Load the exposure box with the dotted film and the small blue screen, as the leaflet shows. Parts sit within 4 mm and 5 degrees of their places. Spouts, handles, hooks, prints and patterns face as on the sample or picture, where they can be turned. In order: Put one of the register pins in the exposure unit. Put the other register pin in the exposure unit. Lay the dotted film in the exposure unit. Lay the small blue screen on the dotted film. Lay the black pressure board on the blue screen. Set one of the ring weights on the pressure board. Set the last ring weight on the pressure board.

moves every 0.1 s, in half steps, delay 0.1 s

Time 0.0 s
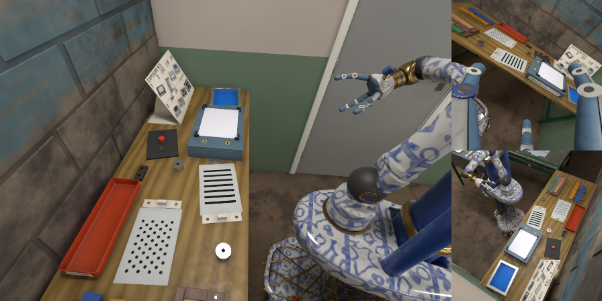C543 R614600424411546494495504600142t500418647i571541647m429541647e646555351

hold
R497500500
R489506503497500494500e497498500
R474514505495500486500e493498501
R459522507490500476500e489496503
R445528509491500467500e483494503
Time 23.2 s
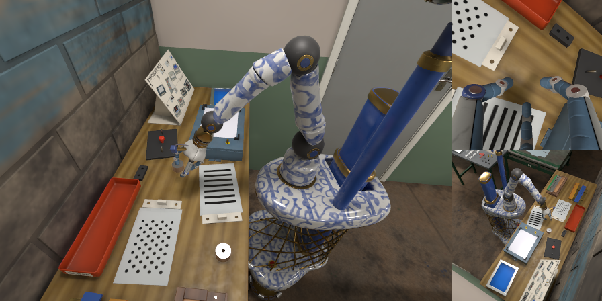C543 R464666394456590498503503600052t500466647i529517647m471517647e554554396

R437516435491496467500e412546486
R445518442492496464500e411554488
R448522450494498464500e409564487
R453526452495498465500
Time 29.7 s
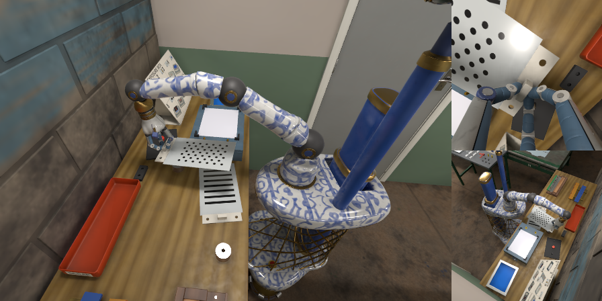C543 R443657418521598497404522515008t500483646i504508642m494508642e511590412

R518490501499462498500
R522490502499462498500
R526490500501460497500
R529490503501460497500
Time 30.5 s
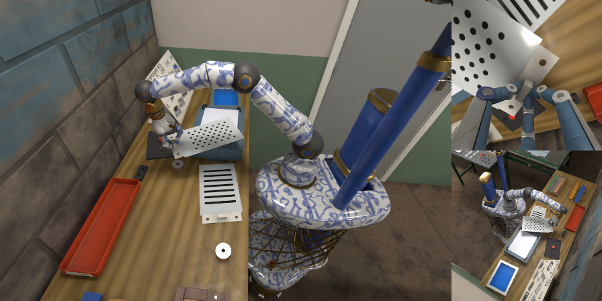C543 R452654419520598509411522460008t500483646i504508642m494508642e521577412

R546494512499462498500
R547494516501462497500
R551494519501460497500
R554494522502462499500
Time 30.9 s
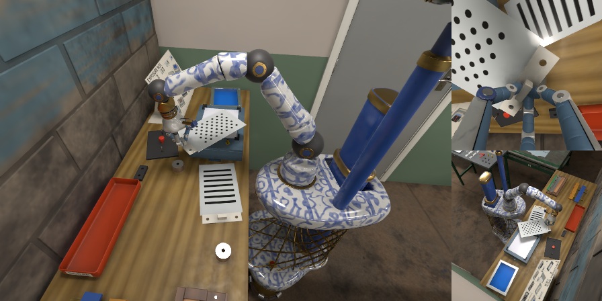C543 R462653422516598515428522434008t500483646i504508642m494508642e531568414

R557496529500462500500
R560496532499462498500
R562500536501460497500
R563502539501462497500
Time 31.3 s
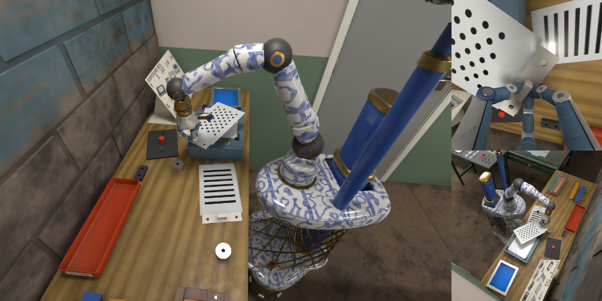C543 R474652428511598518450521416008t500483646i504508642m494508642e543560414

R565504545499462498500
R565508549500462500500
R561516551502464499500
R555522547502470499500
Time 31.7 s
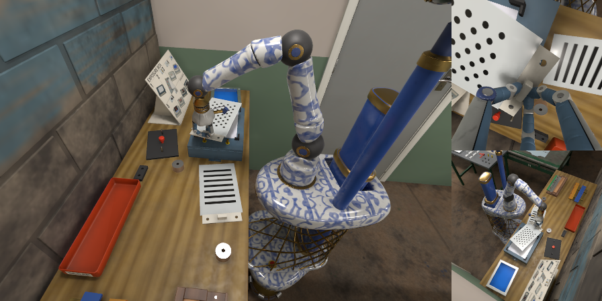C543 R487654437505598521476521405008t500483646i504508642m494508642e556555413

R538528536501480497500
R520530522502490499500
R506522510
hold
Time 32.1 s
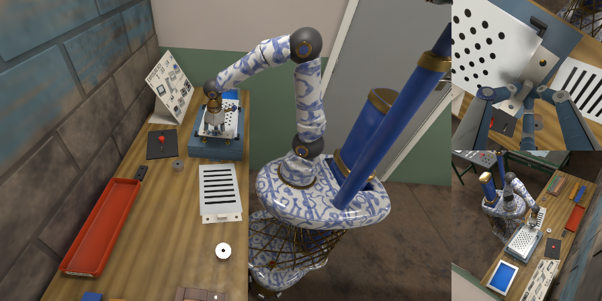C543 R496659445502598522491522403008t500483646i504508642m494508642e560553413

hold
hold
R500498500500500500500
R502502499497498499500
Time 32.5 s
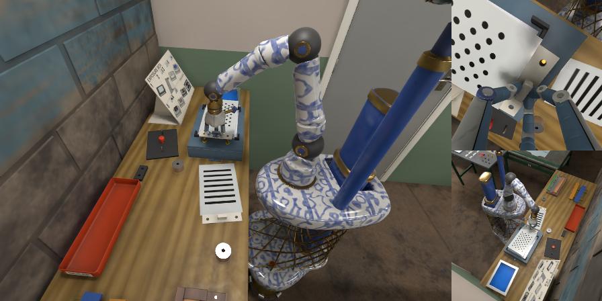C543 R496661445502598522491522403008t500483646i504508642m494508642e560554414

R502506499494496500500
R502508499492494501500
R502508499492494501500
R500510500
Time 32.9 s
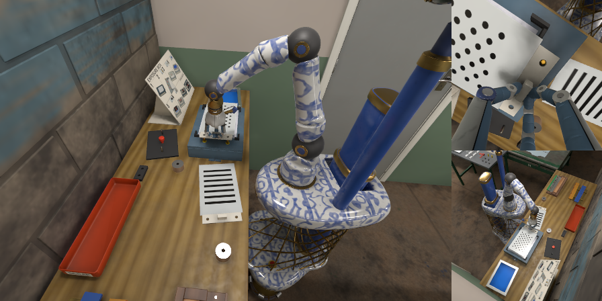C543 R496662445501598518494518402008t500483646i504508642m494508642e560554415

R500512500
R500512500500500500500
R502510499
R500508500
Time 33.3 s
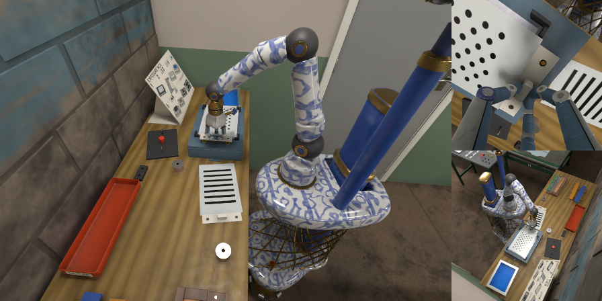C543 R496664445501599515495515401008t500483646i504508642m494508642e559554416

R500510500
R500510500
R500510500
R500510500
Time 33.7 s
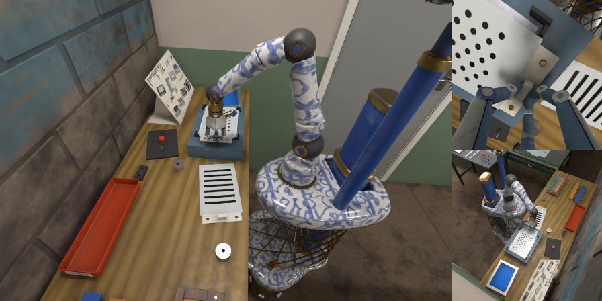C543 R496667445501599515495515401008t500483646i504508642m494508642e557555417

R500510500
R500508500
R502504499
hold
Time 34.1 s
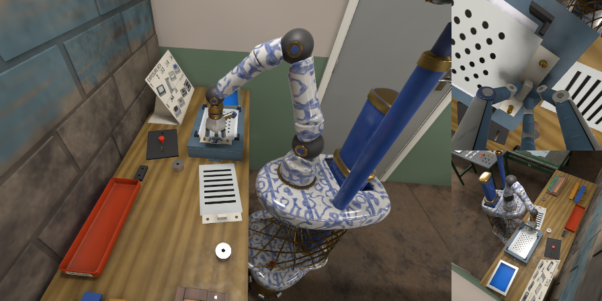C543 R496669445501599515495515401008t500483646i504508642m494508642e556555418

hold
hold
R500500500500500500500t500515492i489490491m512490491
R500502500t500503499i498498499m502498499
Rt500499500i501500500m499500500
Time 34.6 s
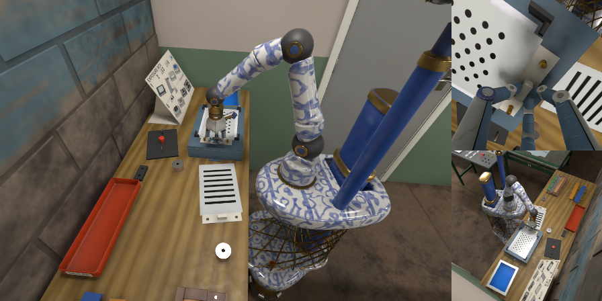C543 R496669445501599515495515401008t500483646i504508642m494508642e556555418

Rt500499500i501501500m499501500
R500498500t500498500i501501500m499501500
R500494500t500498500i502501500m498501500
R500476500t500492500i510504502m491504502
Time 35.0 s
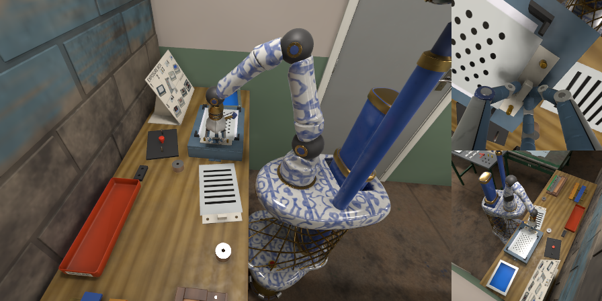C543 R496669445501599515495515401013t500480646i506509643m491509643e556556418

R501460504500502500500t500487500i518507503m484507503
R506452526501510504500t500483500i523509503m479509503
R510456552506520509500t500485500i521508502m481509502
R514468568506528510500i514506501m487506501
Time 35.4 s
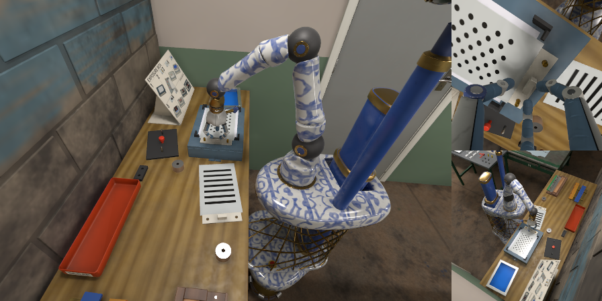C543 R497661449500599516490516402046t500465646i525516646m475516646e560554415

R516478571507532512500m492503500
R517486571508532514500m496501500
R517488569509532516500
R515488565509532516500i501500500
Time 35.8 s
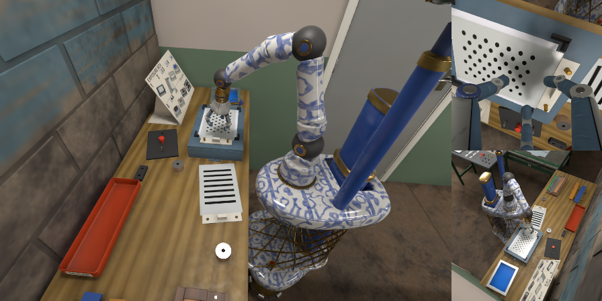C543 R500657464494598521467518407065t500459646i535521646m465520646e564553415

R514490563507532517500
R514492563507532517500
R514492561505532517500
R514494561506532519500
